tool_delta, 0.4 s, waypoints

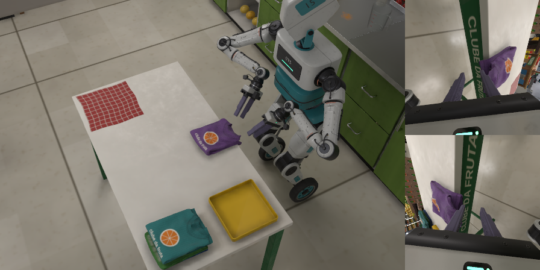R 194 1746 1593, -47 72 -51, 67 67 34, 46. L 258 1745 1453, -69 72 -8, -66 -67 -33, 46. Base. Camera 2557, 0 77 64, 100 1 0

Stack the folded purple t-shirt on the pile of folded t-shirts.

R500481525525498494538 L501513521476499506538 B500500500
